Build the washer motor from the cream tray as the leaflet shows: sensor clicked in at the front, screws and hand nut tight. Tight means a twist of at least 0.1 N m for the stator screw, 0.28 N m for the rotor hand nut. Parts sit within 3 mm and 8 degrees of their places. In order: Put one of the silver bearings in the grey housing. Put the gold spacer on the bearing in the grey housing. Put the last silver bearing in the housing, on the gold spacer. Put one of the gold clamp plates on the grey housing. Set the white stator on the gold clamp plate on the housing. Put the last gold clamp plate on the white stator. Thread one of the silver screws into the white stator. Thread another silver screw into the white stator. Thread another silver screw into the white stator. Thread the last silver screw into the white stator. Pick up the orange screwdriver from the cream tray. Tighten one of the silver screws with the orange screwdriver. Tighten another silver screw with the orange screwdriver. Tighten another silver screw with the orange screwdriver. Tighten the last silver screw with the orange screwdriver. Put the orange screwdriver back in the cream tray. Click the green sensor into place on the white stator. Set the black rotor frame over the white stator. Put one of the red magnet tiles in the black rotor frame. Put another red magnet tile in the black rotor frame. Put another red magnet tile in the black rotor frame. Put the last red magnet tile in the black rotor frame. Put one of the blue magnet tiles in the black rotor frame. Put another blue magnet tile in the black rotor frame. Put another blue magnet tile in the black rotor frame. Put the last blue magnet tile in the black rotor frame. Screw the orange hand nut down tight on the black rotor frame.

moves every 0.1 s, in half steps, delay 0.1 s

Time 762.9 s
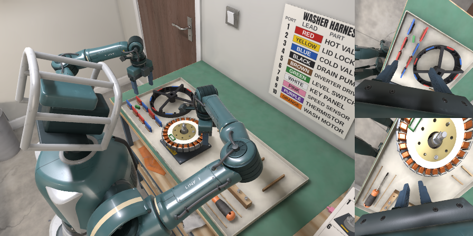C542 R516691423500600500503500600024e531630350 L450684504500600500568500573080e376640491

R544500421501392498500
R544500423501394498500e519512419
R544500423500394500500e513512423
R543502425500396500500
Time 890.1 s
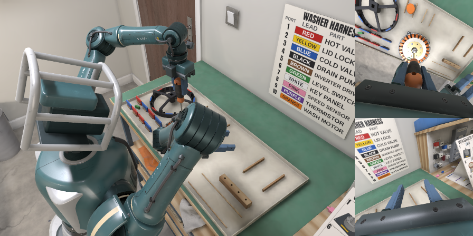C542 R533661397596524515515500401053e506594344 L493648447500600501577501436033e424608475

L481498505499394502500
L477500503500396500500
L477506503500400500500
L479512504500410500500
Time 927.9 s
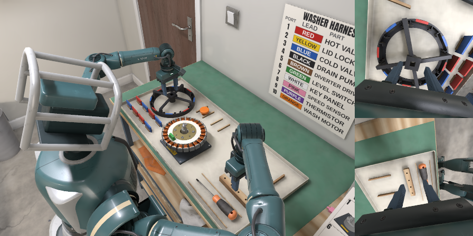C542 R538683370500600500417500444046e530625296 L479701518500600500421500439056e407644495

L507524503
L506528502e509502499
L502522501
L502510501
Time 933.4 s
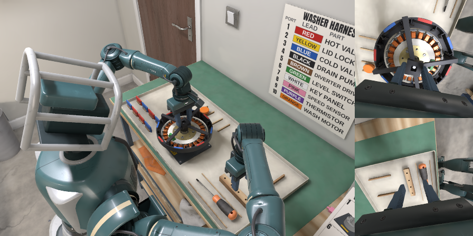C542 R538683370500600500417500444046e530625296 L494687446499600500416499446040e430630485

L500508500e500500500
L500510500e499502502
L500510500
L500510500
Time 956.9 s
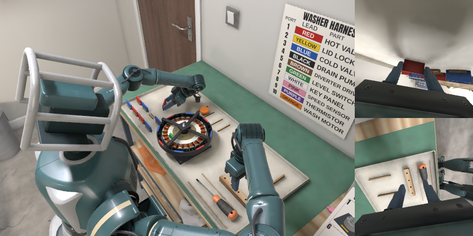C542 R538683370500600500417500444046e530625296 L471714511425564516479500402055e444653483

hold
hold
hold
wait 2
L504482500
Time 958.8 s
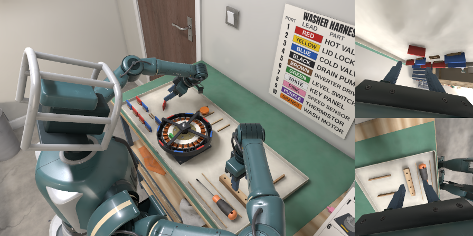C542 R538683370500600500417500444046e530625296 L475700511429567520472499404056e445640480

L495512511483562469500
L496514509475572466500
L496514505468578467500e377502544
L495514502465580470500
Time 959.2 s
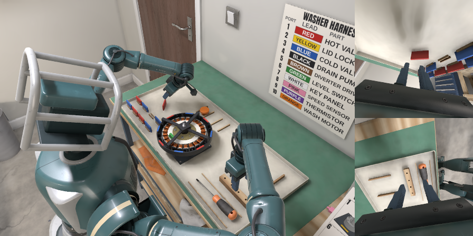C542 R538683370500600500417500444046e530625296 L474702513458583536433499425026e426632488

L494514499460580477500
L493512497459576483500
L491510496461568490500
L489508495465560496500
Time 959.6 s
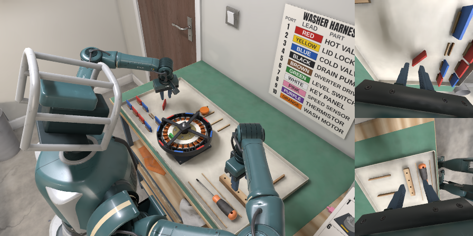C542 R538683370500600500417500444046e530625296 L473705512493597524403499475026e403637494

L491506496472550499500
L491506496478540500500
L493504497484528502500
L496502498490518502500
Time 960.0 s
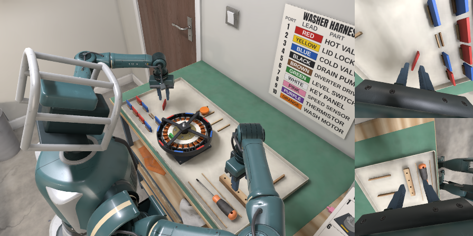C542 R538683370500600500417500444046e530625296 L471706511501600504401500513026e397641495

hold
L498500499498502499500
hold
L500500500500500500500
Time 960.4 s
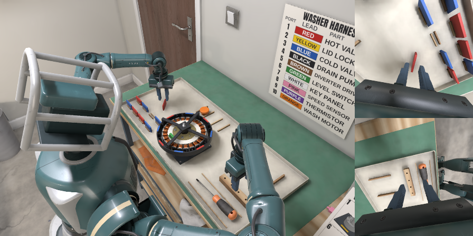C542 R538683370500600500417500444046e530625296 L470707511500600500402500521026e397641495

L503502499
L503514499502498501500
L501526498502494501500
L501530498e506500501
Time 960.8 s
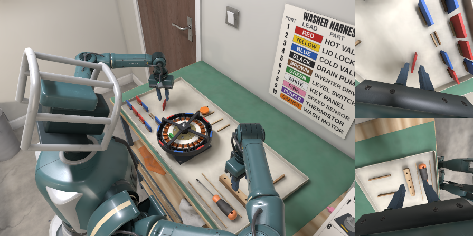C542 R538683370500600500417500444046e530625296 L470708511500600500402500520026e397642495

L500524500
L500512500
hold
hold
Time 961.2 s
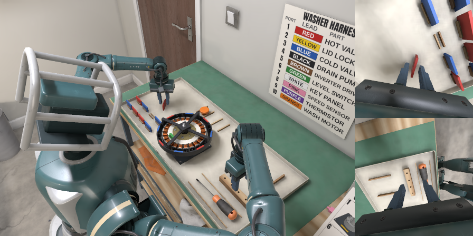C542 R538683370500600500417500444046e530625296 L470713511500600500402500518026e398642495

L500500500500500500474
hold
hold
hold
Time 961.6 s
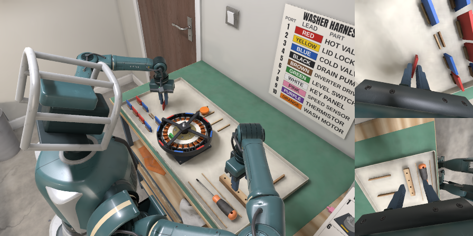C542 R538683370500600500417500444046e530625296 L470713511500600500402500518008e398642495

hold
hold
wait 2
L500482500
L500460500
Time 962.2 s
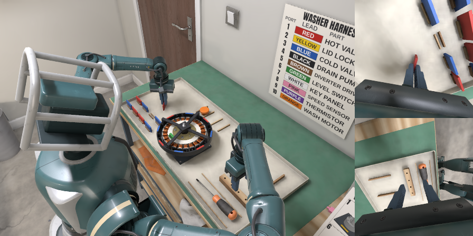C542 R538683370500600500417500444046e530625296 L470712511500600500402500518005e398642495

L502430501
L502406501
L503388497498498499500
L510388487497496501500e511458489
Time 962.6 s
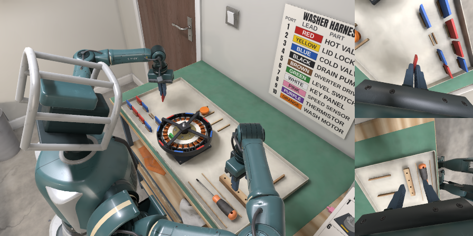C542 R538683370500600500417500444046e530625296 L470696511500600501402500518005e397639494

L537416459499484502500
L565454430502470501500
L581482411502462501500
L585494408500460500500e575472482
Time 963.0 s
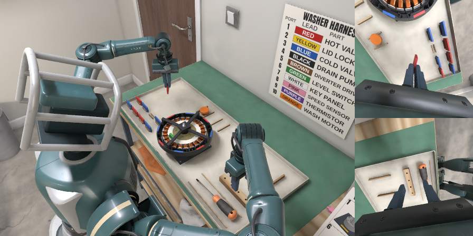C542 R538683370500600500417500444046e530625296 L480681500499600501400499503005e403631492

L585500408498460499500e582474476
L586500406498460499500e582476470
L583500407498460499500e585480464
L583500407501460498500
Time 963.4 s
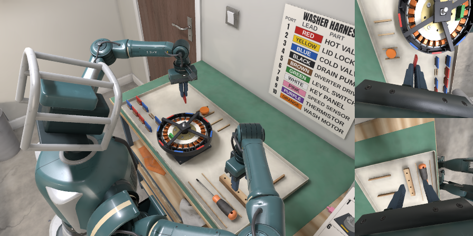C542 R538683370500600500417500444046e530625296 L498681480499600500404499474005e421625487

L578502414501462498500
L570508421500466500500
L549528445500476500500
L529546469501486498500
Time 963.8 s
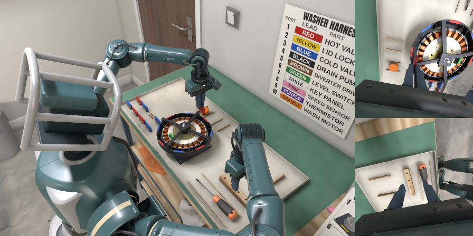C542 R538683370500600500417500444046e530625296 L513682463499600500414499449005e438623478

L511546489499494497500
L503532499
L500516500
hold
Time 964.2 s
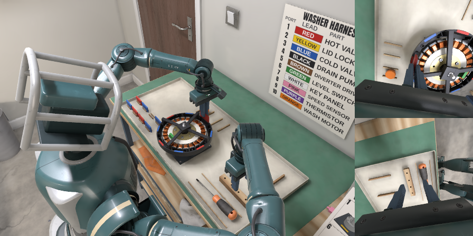C542 R538683370500600500417500444046e530625296 L516691460500600499416500446005e443626477

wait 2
L499502502
L499506502
L500512500
L500512500
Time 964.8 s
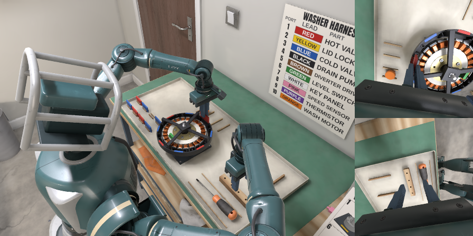C542 R538683370500600500417500444046e530625296 L516691460500600499416500446005e443627477

L500512500
L500512500
L500512500
L500512500
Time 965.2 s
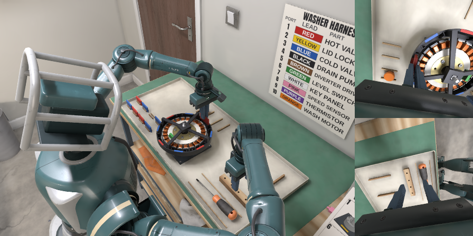C542 R538683370500600500417500444046e530625296 L516694460500600499416500446005e443628477

L500510500
L500510500502500501500
L499512502e503498497
L500512500
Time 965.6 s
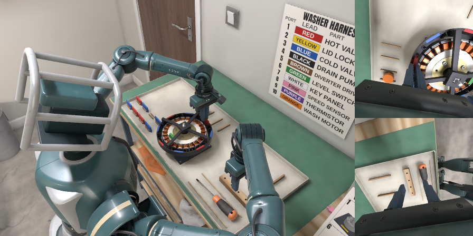C542 R538683370500600500417500444046e530625296 L516696460500600500416500446005e443629477

L500508500
hold
hold
hold
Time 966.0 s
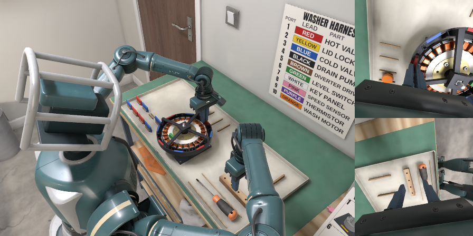C542 R538683370500600500417500444046e530625296 L515698460499600500416500446005e444629477

L500502500500500500513
hold
hold
hold
hold
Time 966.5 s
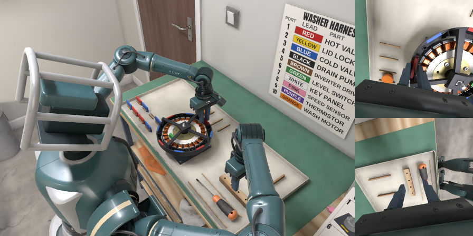C542 R538683370500600500417500444046e530625296 L515698460499600500416500446018e444629477

hold
L499480502
L492460503500500500508
L464450513
L431454525
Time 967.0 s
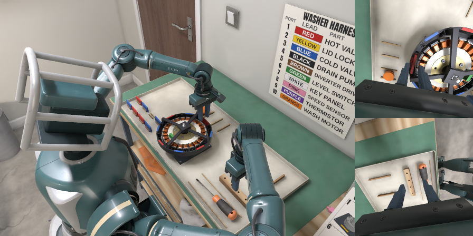C542 R538683370500600500417500444046e530625296 L514693461500600500416500446026e443627477

L402472537
L387490541e387492546
L379500544500500500500e378502542
L377500544e375512534
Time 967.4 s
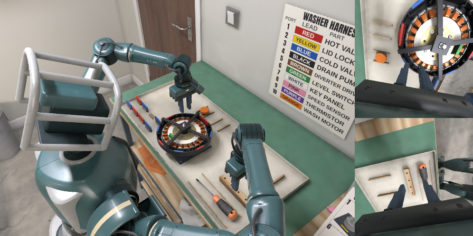C542 R538683370500600500417500444046e530625296 L493688469500600500416500446026e424624486

L376502545e372524526
L376502545e371536517
L376504545e372550509
L379508544e376562500
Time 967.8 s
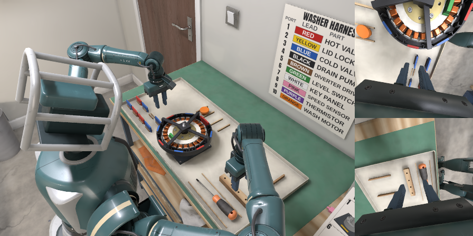C542 R538683370500600500417500444046e530626296 L467688478501600500416501446026e396628491

L390530540499502502500
L408554533
L440568523
L469570511
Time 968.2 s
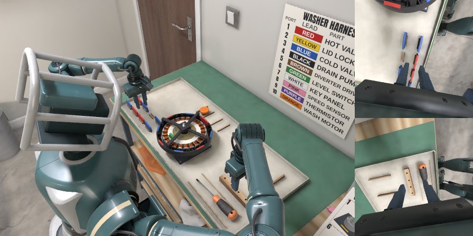C542 R538683370500600500417500444046e530625296 L446696486501600500415501447026e372644490

L489554506
L497536503
L500518500
hold
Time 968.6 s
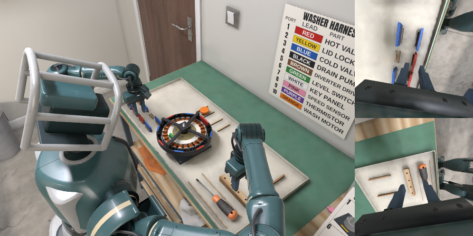C542 R538683370500600500417500444046e530625296 L444706487500600500415500447026e368649489

hold
hold
L497514503499498502500
L496530505
L497534503
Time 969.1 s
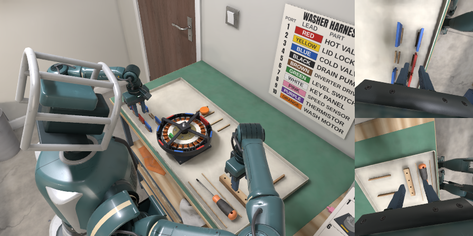C542 R538683370500600500417500444046e530625296 L443707487500600500415500447026e368649489

L499526502
L500514500
hold
hold
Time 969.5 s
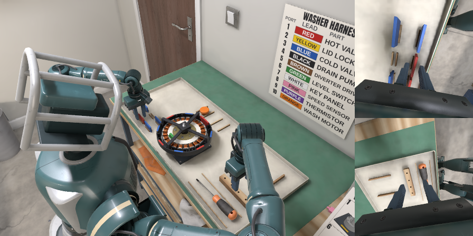C542 R538683370500600500417500444046e530625296 L443713487500600500416499446026e368650489

L500500500502500501474
hold
L500500500500500500500
hold
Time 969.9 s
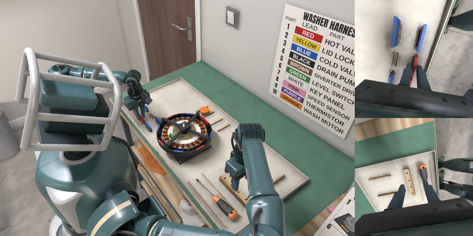C542 R538683370500600500417500444046e530625296 L443713487499600500416500446011e369650489

hold
hold
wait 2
L500482500
L501460498
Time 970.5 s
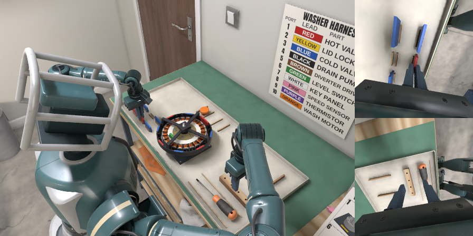C542 R538683370500600500417500444046e530625296 L443713487500600500416500446005e368650489

L507432490
L515412476
L528412449
L542426422
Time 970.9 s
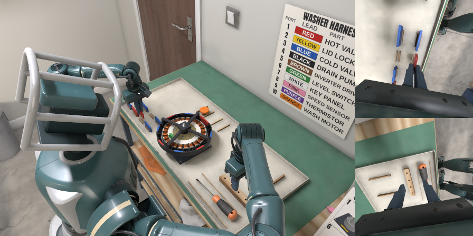C542 R538683370500600500417500444046e530625296 L444700485500600500416500446005e369648489

L554454403
L559480392498500499500
L560496389
L560498389
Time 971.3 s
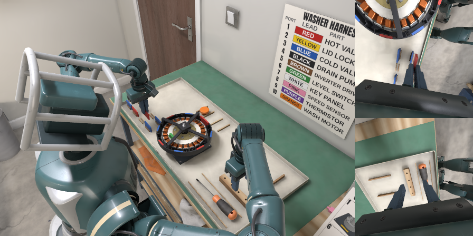C542 R538683370500600500417500444046e530625296 L454689466499600501416500446005e385636492

L559500391
L556502398
L547502414e594462473
L538502431e573470472
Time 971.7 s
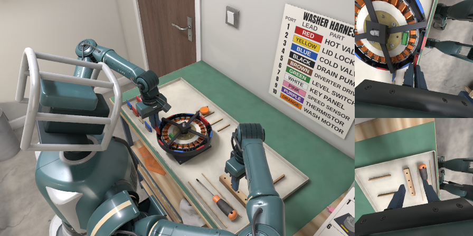C542 R538683370500600500417500444046e530625296 L466689443499600501416500446005e409625490

L526506454
L515514476
L506510492
hold
